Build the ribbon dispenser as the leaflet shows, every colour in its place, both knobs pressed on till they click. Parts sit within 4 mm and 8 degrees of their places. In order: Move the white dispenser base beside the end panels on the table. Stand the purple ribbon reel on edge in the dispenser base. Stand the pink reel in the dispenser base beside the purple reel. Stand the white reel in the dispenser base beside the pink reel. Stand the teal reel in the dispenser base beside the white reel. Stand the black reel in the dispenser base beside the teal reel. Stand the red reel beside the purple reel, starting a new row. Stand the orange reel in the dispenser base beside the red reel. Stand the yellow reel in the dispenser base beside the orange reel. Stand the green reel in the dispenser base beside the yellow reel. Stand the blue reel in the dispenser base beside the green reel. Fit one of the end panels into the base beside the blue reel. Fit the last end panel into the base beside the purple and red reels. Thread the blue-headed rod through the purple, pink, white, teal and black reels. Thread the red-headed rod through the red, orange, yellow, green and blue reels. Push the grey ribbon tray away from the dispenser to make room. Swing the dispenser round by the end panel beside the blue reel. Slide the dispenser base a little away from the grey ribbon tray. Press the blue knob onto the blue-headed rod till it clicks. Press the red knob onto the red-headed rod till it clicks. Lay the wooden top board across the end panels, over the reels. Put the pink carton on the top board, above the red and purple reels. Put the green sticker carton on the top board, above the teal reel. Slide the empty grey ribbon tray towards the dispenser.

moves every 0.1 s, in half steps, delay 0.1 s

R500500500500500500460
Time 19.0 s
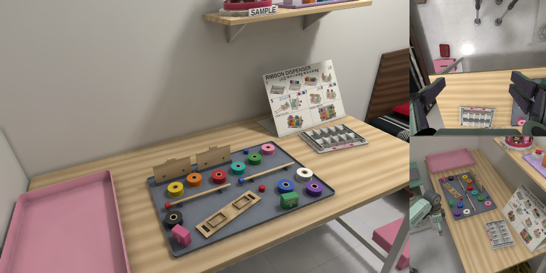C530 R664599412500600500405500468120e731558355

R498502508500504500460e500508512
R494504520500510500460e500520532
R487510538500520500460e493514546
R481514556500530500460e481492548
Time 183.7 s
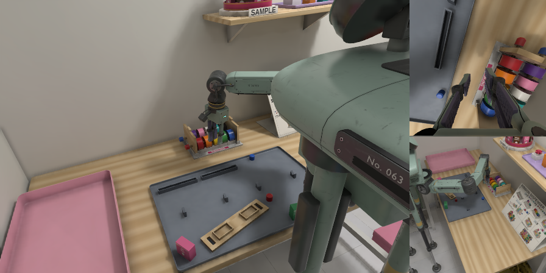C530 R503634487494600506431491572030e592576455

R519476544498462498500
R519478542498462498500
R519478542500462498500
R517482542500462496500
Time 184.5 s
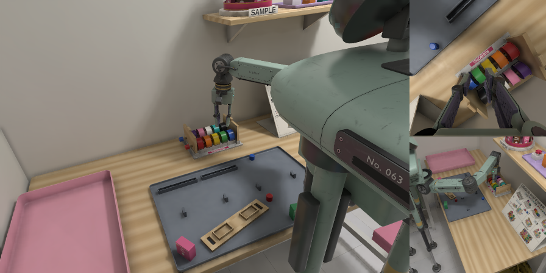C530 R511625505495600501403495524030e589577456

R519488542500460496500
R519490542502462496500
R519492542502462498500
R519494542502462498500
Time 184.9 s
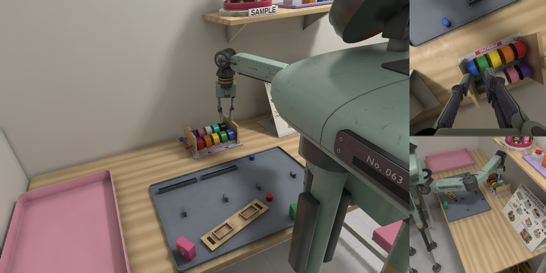C530 R515623514498600499400498496030e584577457

R519496542502462496500
R516502536502466496500
R514508530502472498500
R508514520502482498500
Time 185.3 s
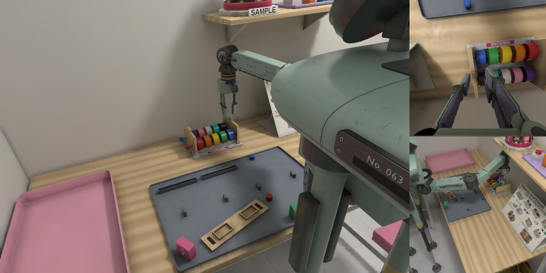C530 R519622523500600499405499470030e579577458

R504512510502492500500
R502508504
R502502502500500500500
hold
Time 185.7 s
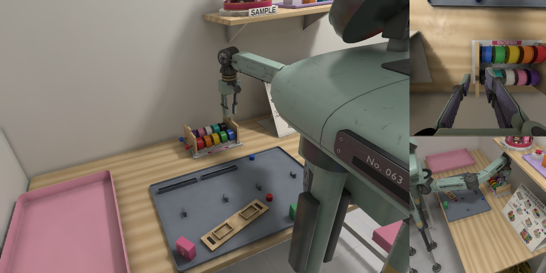C530 R520624526500600500408500462030e578578458

hold
hold
R500510500
R500522500500498500500
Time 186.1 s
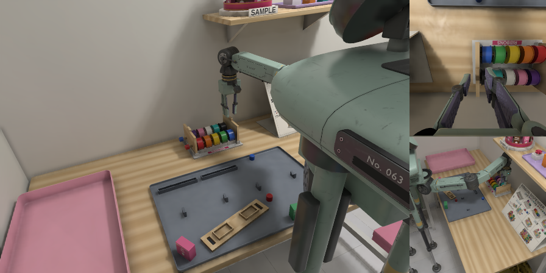C530 R520625526500600500408500462030e578578458

R500536498
R500546498
R500548498
R500542500
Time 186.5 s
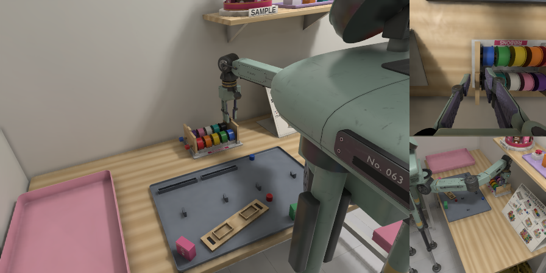C530 R520633526500600500408500461030e579582459

R500528500
R500518500
hold
R500504500
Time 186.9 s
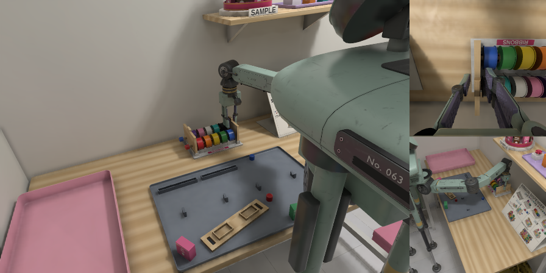C530 R520638526500600500408500461030e581585459

hold
R500500500500500500470
hold
hold
hold
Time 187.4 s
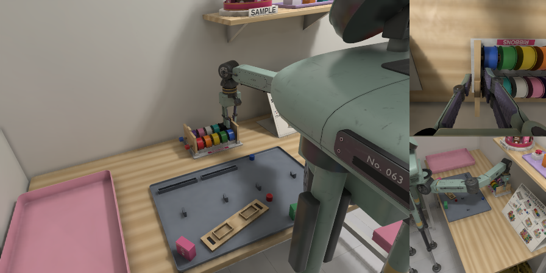C530 R520638526500600500408500461022e581585459

hold
hold
hold
hold
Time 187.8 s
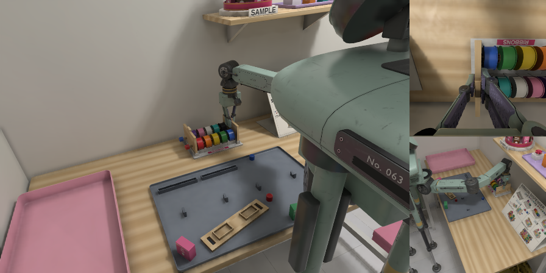C530 R520638526500600500408500461010e581585459

hold
hold
R498500498
R496500496500502500500
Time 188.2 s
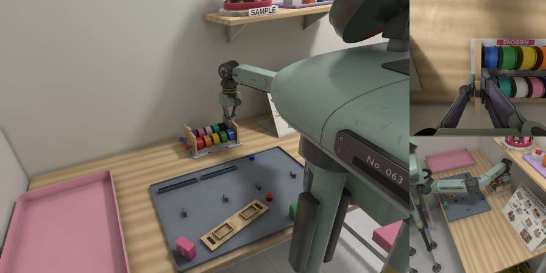C530 R520638526500600500408500461009e581585459

R492500490500504500500
R488500486500506500500
R482500480498510502500
R480502476496512504500
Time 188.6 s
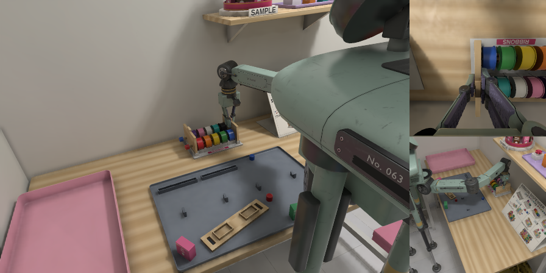C530 R519638525502600503407503462010e581584459

R476504474494512506500
R474504474494512506500
R476504480494510508500
R478504486
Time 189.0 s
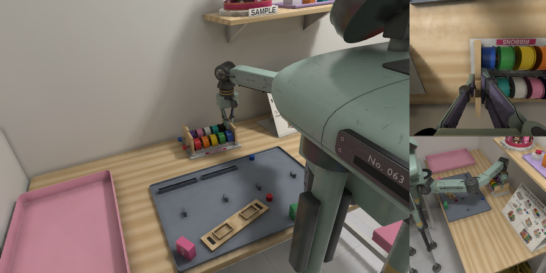C530 R518638521504600503405504468010e582584459

R482504490494504508500
hold
hold
R480504486494506510500
R476504480494510510500
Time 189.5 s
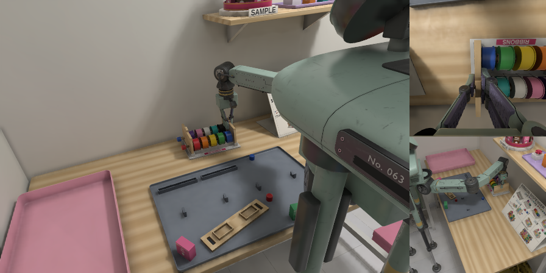C530 R517638521504600503405504469010e582584459

R468504472492514512500
R460504463492518514500
R455506457492520516500
R451506453494520516500
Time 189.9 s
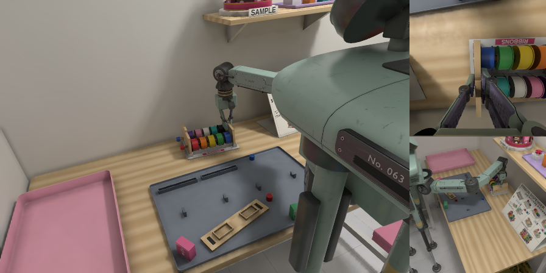C530 R516638518503600501403504476011e582584459

R449506451494522516500
R447506451494522514500
R447504453496522514500
R459504461496522510500
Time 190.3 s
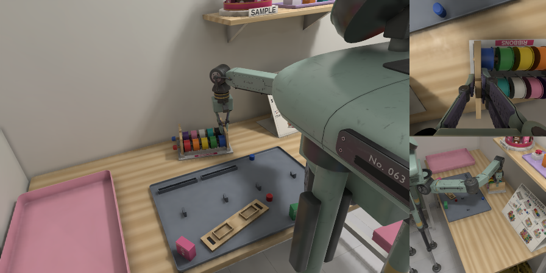C530 R510638511501600499401501489010e582584459

R464504464496520510500
R461502459496520510500
R457504455496522510500
R455504455496524510500
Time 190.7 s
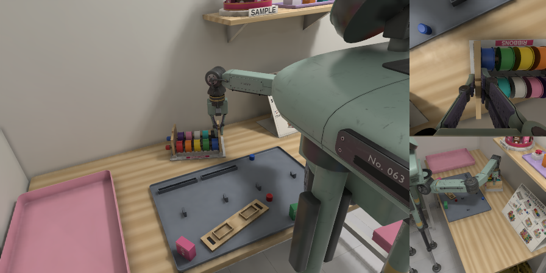C530 R505638505500600500400500502010e582583459

R453506455496524512500
R453506455496524512500
R451506459496524514500
R452506463496522514500
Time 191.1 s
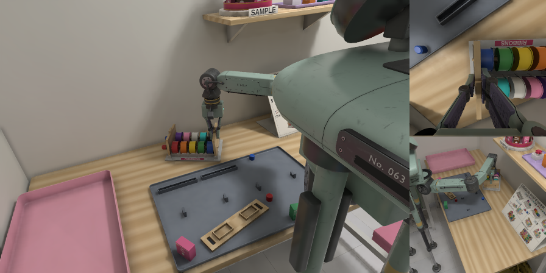C530 R501638498502600500401502516011e580582459

R456506469498518514500
R464506478498514514500
R470506486
hold
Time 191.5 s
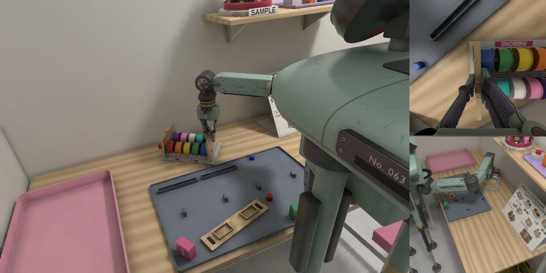C530 R497638493502600498404502527010e578582459

R480506496
hold
hold
R482506494502506510500
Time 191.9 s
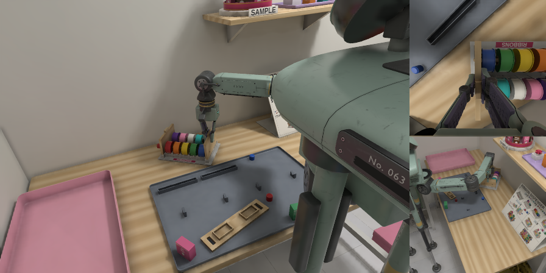C530 R495638492500600498404501528010e578582459

R478506490502510508500
R470508480502518508500e502516502
R464510472500526510500e502516502
R460510467498530510500
